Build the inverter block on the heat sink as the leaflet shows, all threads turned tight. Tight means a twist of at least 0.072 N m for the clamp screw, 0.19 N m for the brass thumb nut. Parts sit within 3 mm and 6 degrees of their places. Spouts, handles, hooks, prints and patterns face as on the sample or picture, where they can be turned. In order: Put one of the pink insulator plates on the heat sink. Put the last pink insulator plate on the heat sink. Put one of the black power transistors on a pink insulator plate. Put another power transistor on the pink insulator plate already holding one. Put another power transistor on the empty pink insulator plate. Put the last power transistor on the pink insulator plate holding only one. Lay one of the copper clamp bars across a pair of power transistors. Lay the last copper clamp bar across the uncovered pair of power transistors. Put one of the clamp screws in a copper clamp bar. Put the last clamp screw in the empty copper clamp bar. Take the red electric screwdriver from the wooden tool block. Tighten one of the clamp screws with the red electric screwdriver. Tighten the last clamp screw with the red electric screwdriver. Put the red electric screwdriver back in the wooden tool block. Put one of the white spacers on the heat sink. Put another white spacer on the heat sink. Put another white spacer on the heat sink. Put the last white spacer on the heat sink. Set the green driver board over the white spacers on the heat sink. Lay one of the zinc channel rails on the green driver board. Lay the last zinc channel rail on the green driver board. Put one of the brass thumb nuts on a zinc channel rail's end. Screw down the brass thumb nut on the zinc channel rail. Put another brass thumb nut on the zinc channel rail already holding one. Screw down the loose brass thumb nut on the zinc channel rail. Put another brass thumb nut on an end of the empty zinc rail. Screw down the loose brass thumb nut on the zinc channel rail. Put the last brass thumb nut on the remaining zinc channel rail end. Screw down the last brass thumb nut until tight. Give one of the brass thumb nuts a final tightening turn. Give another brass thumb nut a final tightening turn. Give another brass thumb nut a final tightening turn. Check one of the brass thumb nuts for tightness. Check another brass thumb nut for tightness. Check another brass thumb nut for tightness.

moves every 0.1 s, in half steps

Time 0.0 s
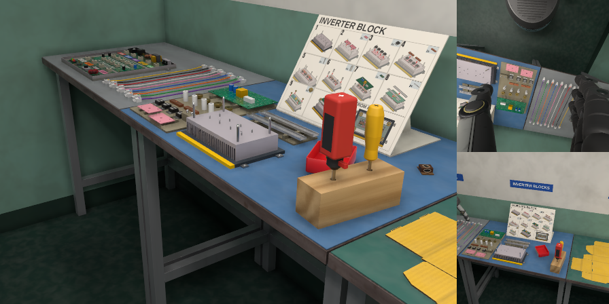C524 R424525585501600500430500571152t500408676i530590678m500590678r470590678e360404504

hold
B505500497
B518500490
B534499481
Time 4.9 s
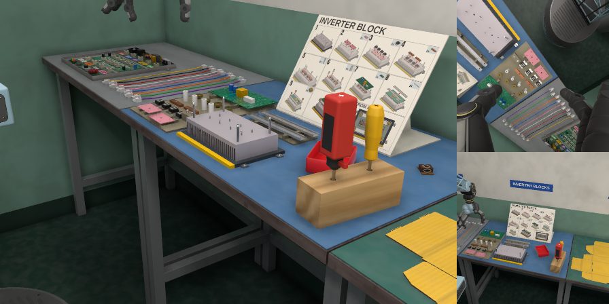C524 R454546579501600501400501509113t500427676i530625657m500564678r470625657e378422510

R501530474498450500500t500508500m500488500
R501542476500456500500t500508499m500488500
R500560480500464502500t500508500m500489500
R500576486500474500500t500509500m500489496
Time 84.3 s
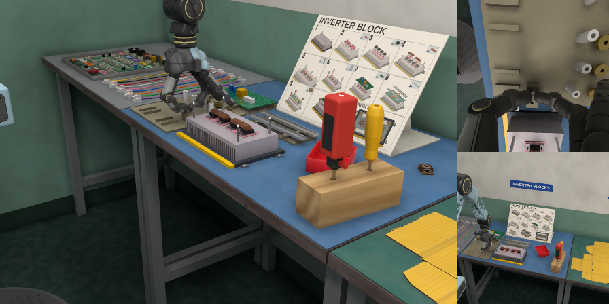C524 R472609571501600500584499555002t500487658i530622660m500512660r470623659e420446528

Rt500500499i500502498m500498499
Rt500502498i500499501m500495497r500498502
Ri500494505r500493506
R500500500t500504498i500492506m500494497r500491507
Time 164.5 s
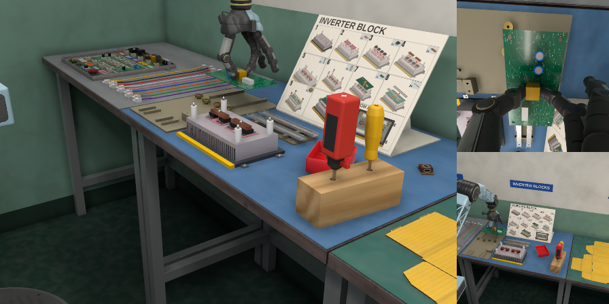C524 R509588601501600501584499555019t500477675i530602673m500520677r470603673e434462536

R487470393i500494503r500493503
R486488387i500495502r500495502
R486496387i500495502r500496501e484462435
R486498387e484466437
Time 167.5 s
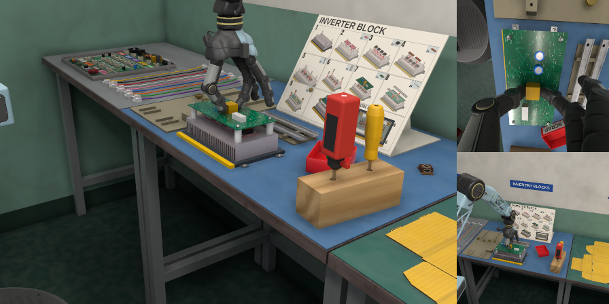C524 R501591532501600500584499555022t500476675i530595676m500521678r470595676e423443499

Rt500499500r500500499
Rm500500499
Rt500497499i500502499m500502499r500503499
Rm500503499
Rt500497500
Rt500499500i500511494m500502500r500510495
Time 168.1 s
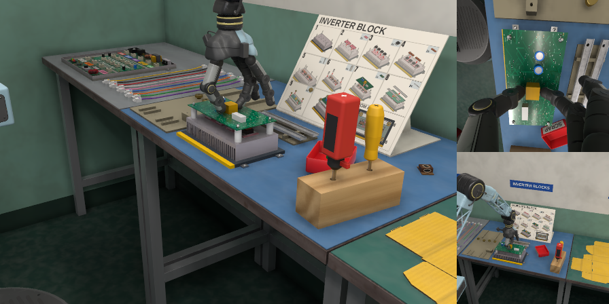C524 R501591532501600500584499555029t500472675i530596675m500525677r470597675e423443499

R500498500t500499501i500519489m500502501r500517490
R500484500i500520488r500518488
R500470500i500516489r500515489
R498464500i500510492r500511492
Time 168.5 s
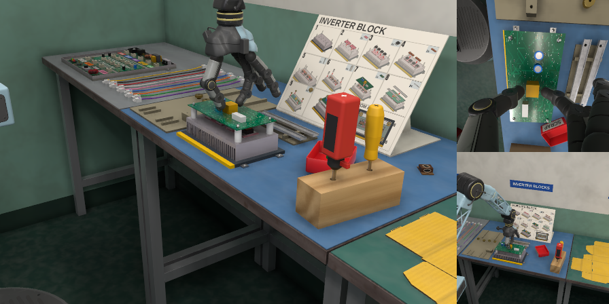C524 R501589532501600500584499555031t500471676i530616664m500526678r470614665e421441499

R500468500i500506495
R500480500i500504497r500504497
R500494500
Rr500501499
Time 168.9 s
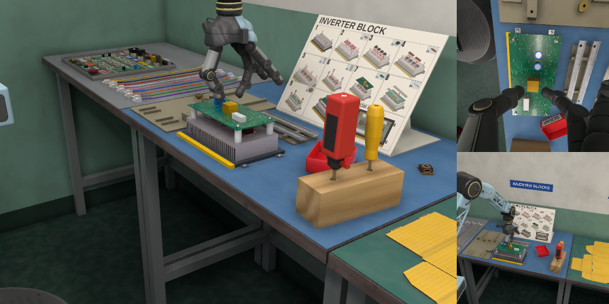C524 R501584532501600500584499555032t500471676i530625657m500526678r470624657e419440498

hold
Rt500499500
Rt500491504i500496503m500509503r500496504
Rt500470507i500488509m500528505r500485511
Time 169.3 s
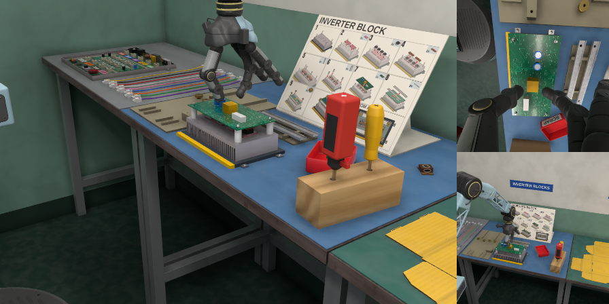C524 R501584532501600500584499555042t500467678i530620662m500532680r470622659e419440498

Rt500450503i500476515m500550502r500476516
Rt500447497i500481512m500551498r500475516
Rt500463494i500487506m500532495r500480510
Rt500481495i500490504m500517495
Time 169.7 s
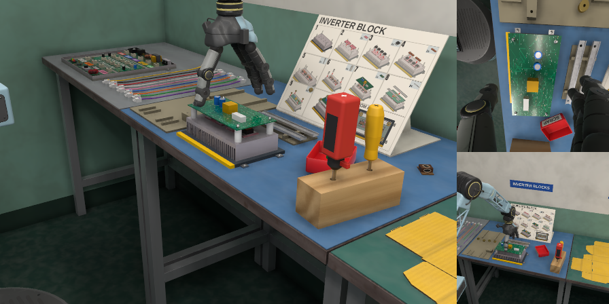C524 R501584532501600500584499555147t500414678i530596676m500585680r470593677e419440498

Rt500490496
hold
R502500500500498500500t500498499i500496501m500498500r500498500
R506496503500486502500t500504499i500494500m500494500r500495500
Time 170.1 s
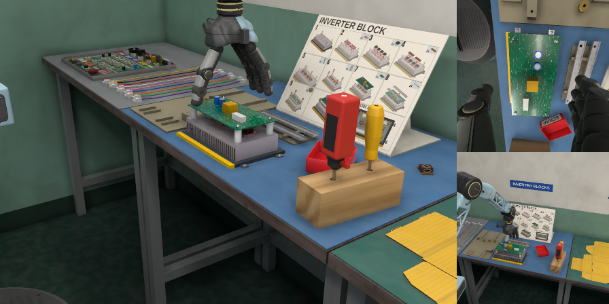C524 R501584532501600500583499555152t500408676i530591678m500589678r470590678e419440498

R513492507498470504500t500508500i500491500m500491500r500492500
R520492512499458506500t500510500i500490500m500490500r500490500
R524494513501450508500t500510500i500490500m500490500r500490500
R528498513501444508500t500509500i500490500m500490500r500490500
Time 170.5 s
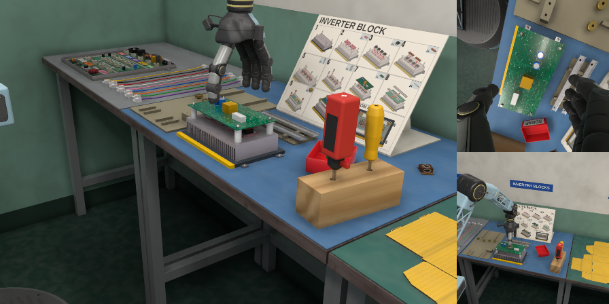C524 R506582534496600499560503580131t500421676i530576679m500575678r470576678e423443496

R530500513501440508500t500507500i500490500m500490500r500490500
R530500517501438510500t500506500i500490500m500489500r500489500
R530500517501438510500t500507500i500489500m500489500r500489500
R530502517501438508500t500507499i500489500m500489500r500489500
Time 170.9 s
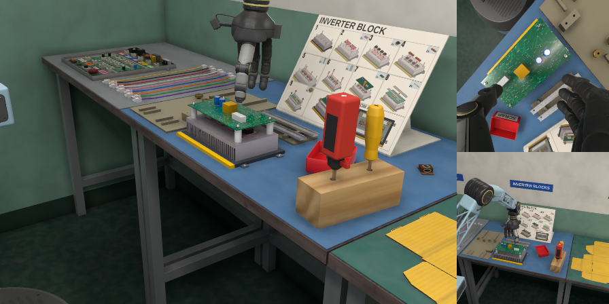C524 R512582537490599496517505598109t500428677i530563678m500561678r470563678e432450494

R528500517501440508500t500508499i500489500m500489500r500489500e541538489
R528500515501440510500t500509499i500489500m500489500r500489500
R530500513503440512500t500509500i500489500m500489500r500489500
R530502517505438511500t500510500i500489500m500489500r500489500
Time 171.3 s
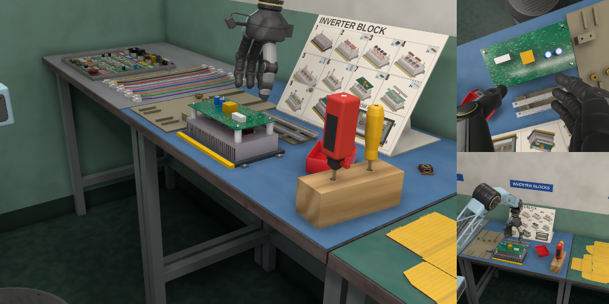C524 R518582541485599492472503596087t500438676i530550678m500548678r470549678e441459492

R530500517507438511500t500511500i500489500m500488500r500488500
R530502515508440513500t500511500i500488500m500488500r500488500
R528502515508440513500t500510500i500488500m500488500r500488500
R528502517508440513500t500510500i500488500m500488500r500488500
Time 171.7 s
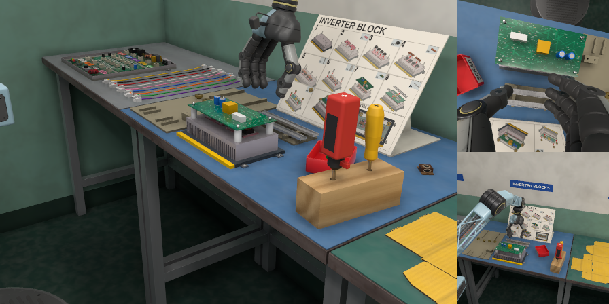C524 R524582544479597489432494573060t500450676i530536678m500534678r470535678e449469491

R528502517508440513500t500511500i500488500m500489500r500488500
R530504517508440515500t500512500i500489500m500489500r500489500
R528506517510440515500t500512500i500489500m500489500r500489500
R528514515510442515500t500512500i500494500m500494500r500494500
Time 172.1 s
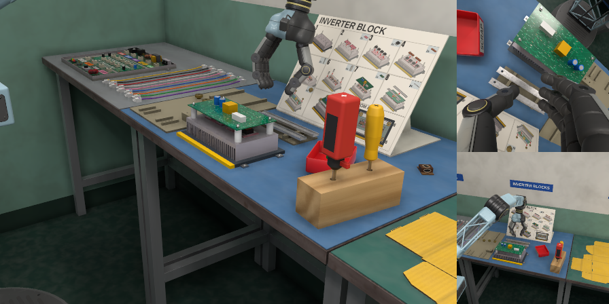C524 R530583547474596485409481536034t500463676i530522679m500520678r470522678e457480494

R528522515512442515500t500512500i500494500m500495500r500494500
R530534517512440517500t500512500i500496500
R530538517514442516500t500512500e535580526
R528540517514444516500t500503499i500497499m500498499r500497499e534582528
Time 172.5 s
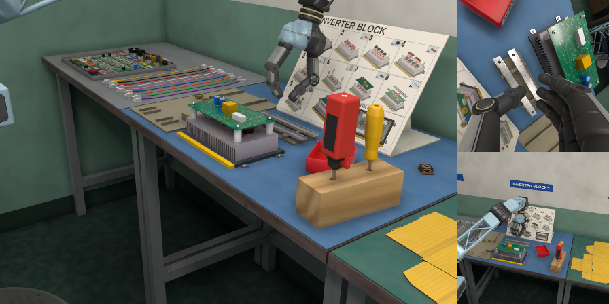C524 R537590551469593482406467492017t500476676i530518679m500517678r470517678e464495499

R526540515512444517500t500509497i500494498m500495498r500494498
R524538513512448515500t500503500i500499500m500500499r500500499
R522536514512456513500t500502500i500499500m500499500r500501500e519572528
R513526509507470509500t500506498i500498499m500498499r500498499e519572506
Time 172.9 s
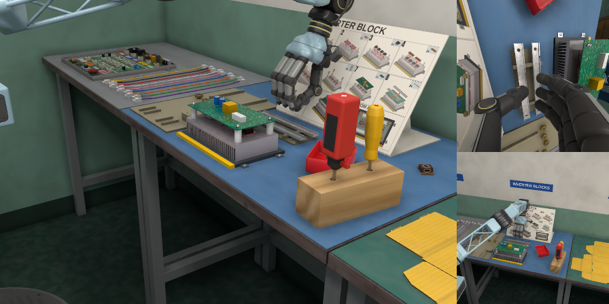C524 R542598553466591478419460457012t500480675i530515678m500515677r470516677e469512507

R506518503503484506500t500501501i500502500m500502501r500502501e515564488
R502512504502490502500t500502500i500501500m500501500r500500501e514558478
R504510502502492502500t500498501i500503501m500503501r500502501e512566478
R504508500t500499501e509554487
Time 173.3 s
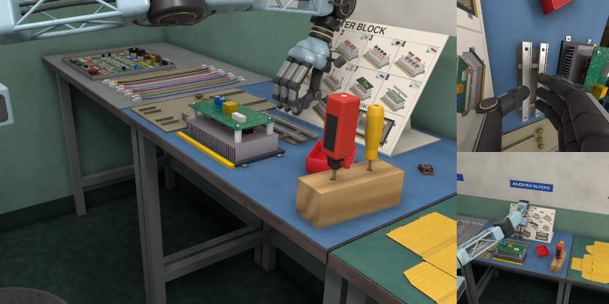C524 R543600554465591478424459450011t500482675i530516678m500516678r470516678e472526503

Rr500501500e503524494
hold
hold
hold
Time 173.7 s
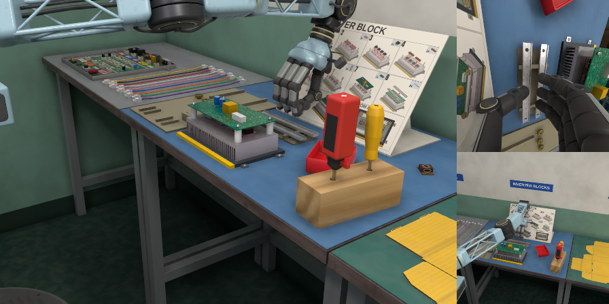C524 R543601554465591477424459451013t500481676i530517678m500517678r470517678e472529502

hold
R495508511
R490520521
R489524524
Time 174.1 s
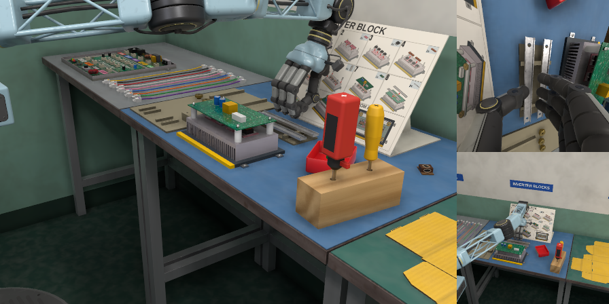C524 R541603557465591477424458451013t500481676i530517678m500517678r470517678e472530504

R492520517
R495514507
R494512501
R491506495
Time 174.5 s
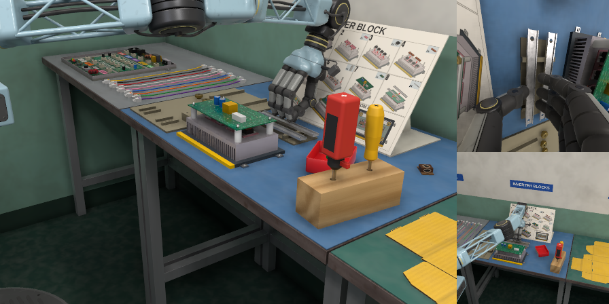C524 R540607558465591477424458451013t500481676i530517678m500517678r470517678e473531504

R489500493
R493498495
hold
hold
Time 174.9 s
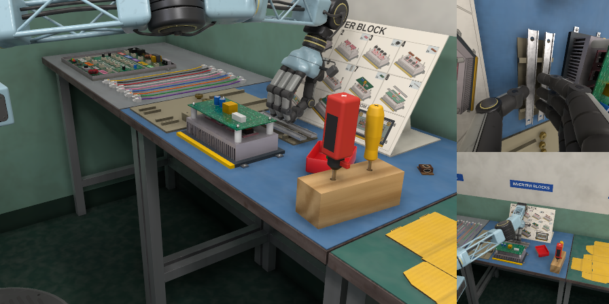C524 R539607557465591477424459451013t500481676i530517678m500517678r470517678e473530501

R498500500
hold
R502502498
R507504493
R509506489
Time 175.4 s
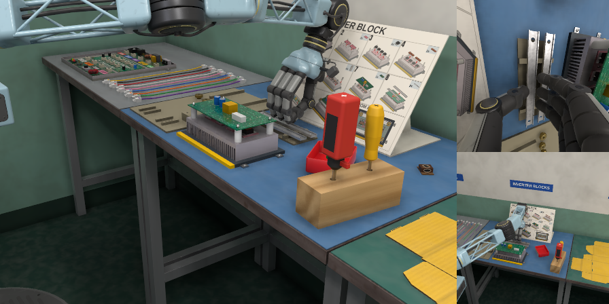C524 R540607556465591477424458451013t500481676i530517678m500517678r470517678e473530501

R511506489
R511506489
R511506489
R507504491
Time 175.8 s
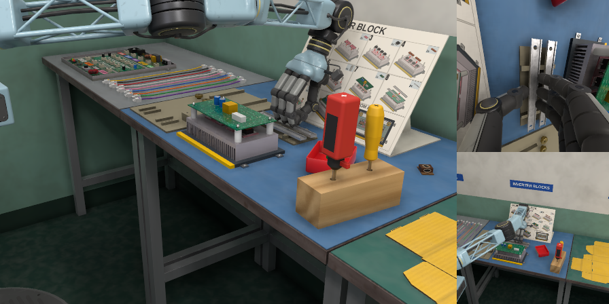C524 R542608554465591477424458451013t500481676i530517678m500517678r470517678e473532502

R503502496
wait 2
Rt500502500i500498500m500499500r500498500
Rt500505500i500495500m500496500r500495500
Rt500505500
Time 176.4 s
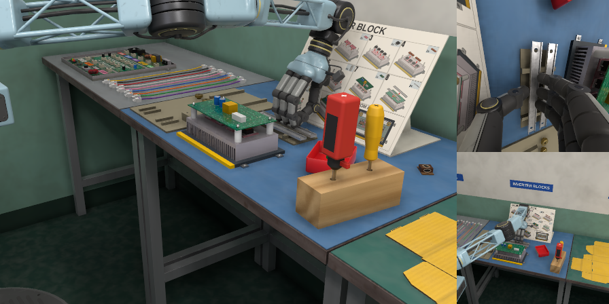C524 R542609553465591477424458451010t500482676i530515678m500516678r470515678e473532502

Rt500505500i500495500m500496500r500495500
Rt500500499i500499500m500495501r500500499
Rt500505497i500497498m500498499r500497498
Rt500511495i500494497m500496497r500494497
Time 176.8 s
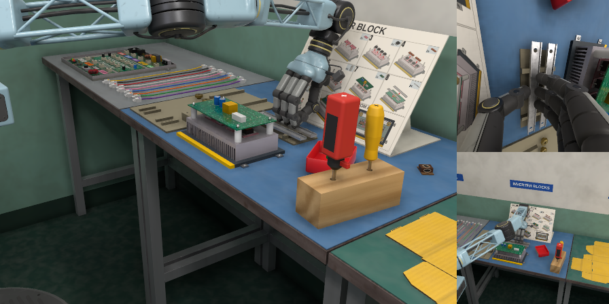C524 R542609553465591477424458451005t500484676i530513678m500513679r470514678e473532502

Rt500515494i500492497m500494496r500492497
Rt500513495
Rr500491497
Ri500491496m500492497
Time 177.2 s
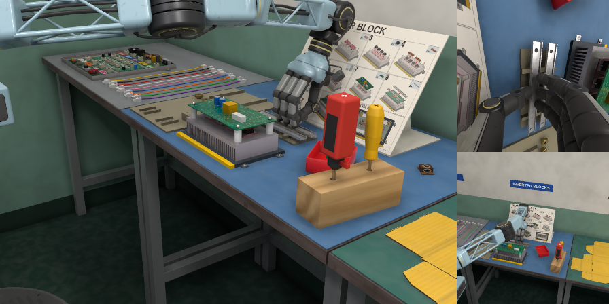C524 R542609553465591477424458451004t500487675i530514679m500515678r470514679e473532502

hold
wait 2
R500498500
R500496500
R500494500
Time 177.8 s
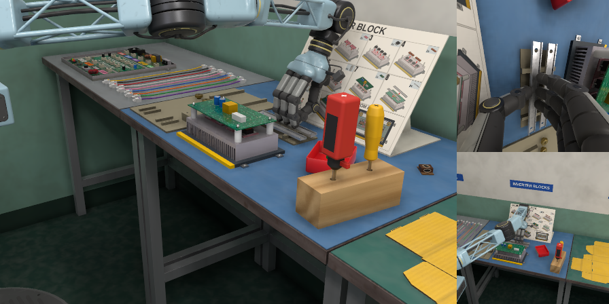C524 R542608553465591477424458451004t500487675i530514679m500514678r470514679e473532502

R500492500
R500492500
R498484500e499498494
R496474498t500510497i500490496r500490496
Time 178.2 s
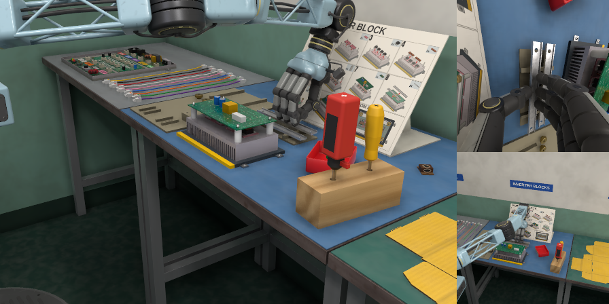C524 R542606553465591477424458451004t500487675i530514679m500514678r470514679e473531501

R489460491
R478446486
R469430479
R461420474e488444435
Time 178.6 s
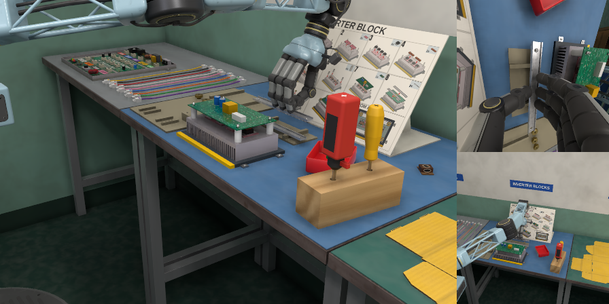C524 R538596551466591477423459451004t500486675i530514679m500514678r470514679e472523494

R443436462e486450413
R428460452e482456399
R421482449e476462396
R422494451e474470404
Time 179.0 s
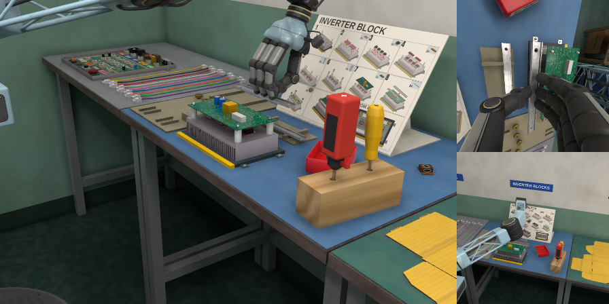C524 R526586543466591477423459450004t500486675i530514679m500514678r470514679e468512473

R439506461e482486430
R463514476
R483514490
hold
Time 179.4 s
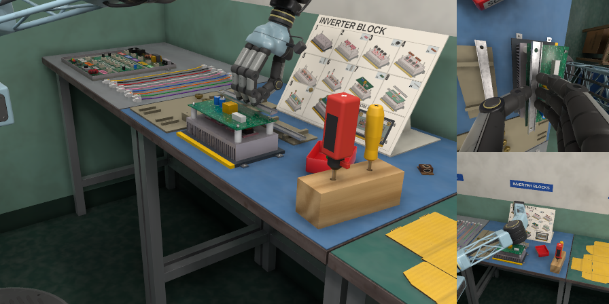C524 R515588536466591477423459450004t500486675i530514679m500514678r470514679e465510463

hold
hold
R500506500t500510496r500489495
R502512500
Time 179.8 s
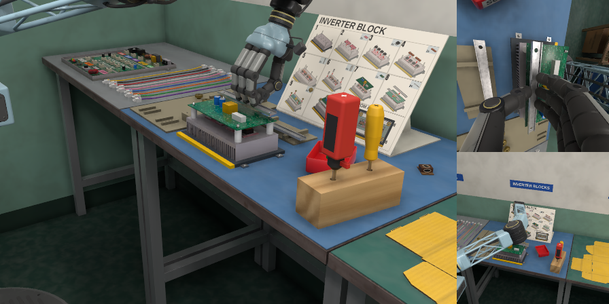C524 R515589536465591477424459451004t500486675i530514679m500514678r470514679e465510463

R502516500
R500514500
R498510500500498500500
hold
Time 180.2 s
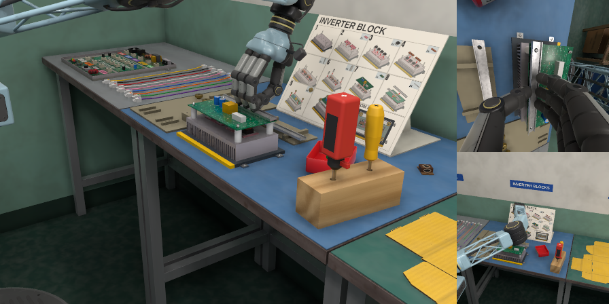C524 R515592535465591477424458450004t500486675i530514679m500514678r470514679e466512463

R500500500
hold
Rt500508497i500492497m500495498r500492496
Rt500503499i500497499m500498499r500497499
Rt500499500i500501500m500501500r500501500
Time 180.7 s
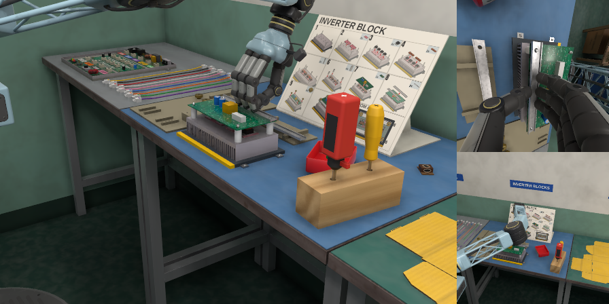C524 R515592535465591477424458450005t500486676i530514679m500515678r470514679e466512463

hold
Rt500499500i500501500m500501500r500501500
Rt500499500i500501500m500502500r500501500
Rt500497500i500503500m500504500r500504500
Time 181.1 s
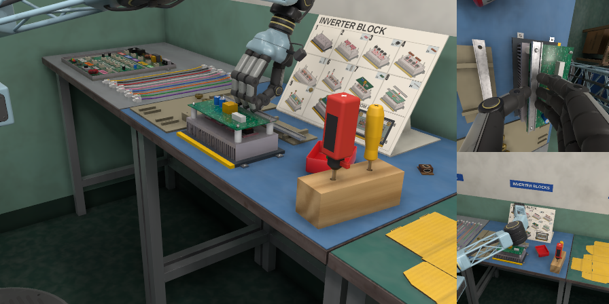C524 R515592535465591477424458450008t500484676i530515679m500516678r470515679e466512463

Rt500494500i500505500m500504500r500505500
Ri500503500m500502500r500503500
Ri500502500
R502496502i500500499r500500499
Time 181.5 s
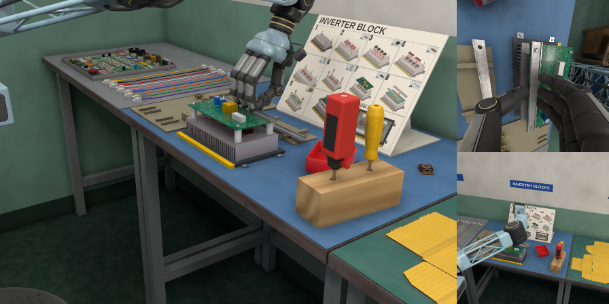C524 R515592535465591477424458450016t500479676i530519679m500519678r470519679e466512463

R509478505
R522462514
R550468534e515508559
R577494551500502500500e525532592
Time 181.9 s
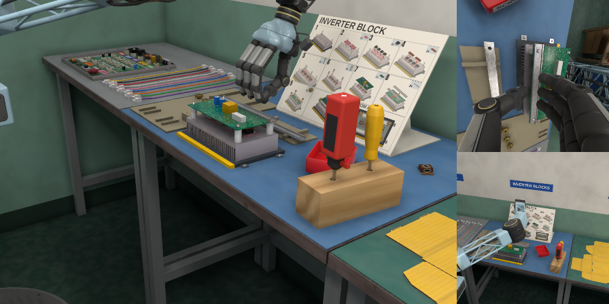C524 R521586539465591477424459450017t500479676i530519678m500519678r470519678e467511469

R577538551e526548596
R559570541e520556580
R537572526e514552553
R522558516
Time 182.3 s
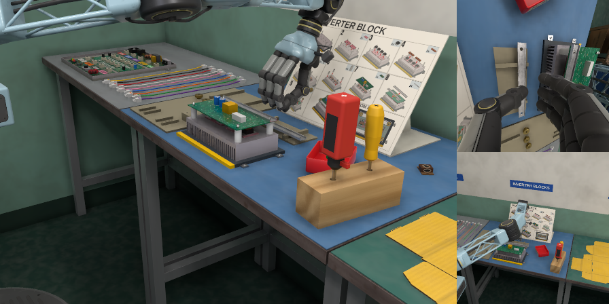C524 R533595547464591478424458451017t500479676i530519678m500519678r470519678e472522487

R509532507
hold
hold
R500500498
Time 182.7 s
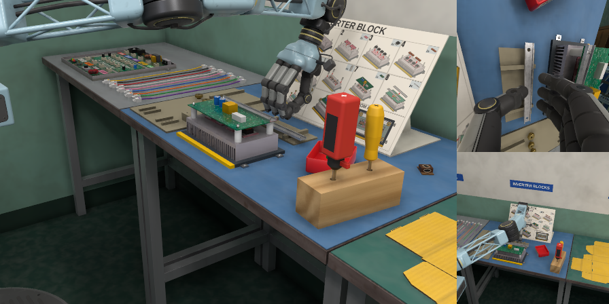C524 R535601549465591477424458451017t500479676i530519678m500519678r470519678e472525489

R500504500t500502500i500498500m500498500r500499500
R500516500t500502499i500499500m500498499
R500530500t500506498i500497499m500496498r500497499
R500532500t500501500i500500501m500499500r500501500
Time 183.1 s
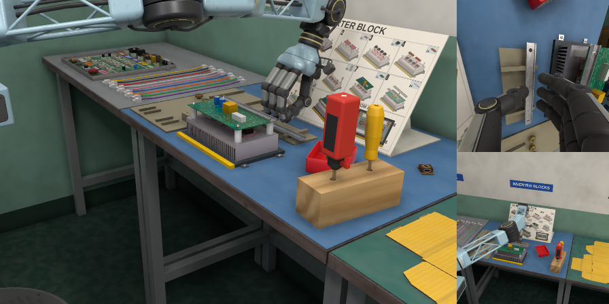C524 R535604548465591477424458451013t500481675i530518678m500517678r470518678e472526489

R500524500t500503500i500498500m500498500r500499500
R500516500t500506498i500497499m500497499r500497499
R500514500t500499500i500499499m500501500r500501500
Rt500497501i500501500r500500501
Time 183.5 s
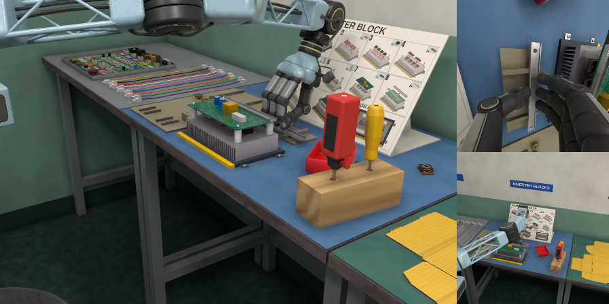C524 R535608548465591477424458451007t500485674i530515677m500515677r470517677e473528489

Rm500502501
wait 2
Rt500501500i500499500m500499500r500498499
Rt500504500i500496500m500495500r500494500
hold
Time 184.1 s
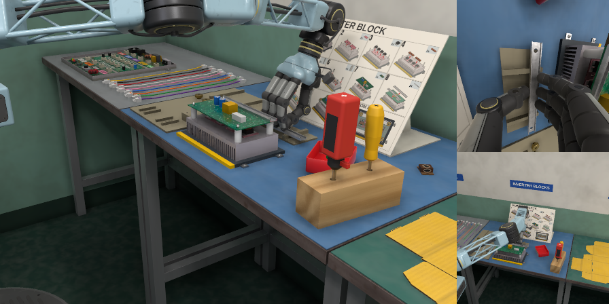C524 R535609548465591477424458451008t500483676i530515678m500515678r470514678e473528489

Rt500504500i500496500m500495500r500495500
Rt500499500i500495500m500499500r500499500
Rt500503499i500499500m500498499r500497499
Rt500508497i500497498m500496498r500495498
Rt500513495i500495497m500493497r500492497
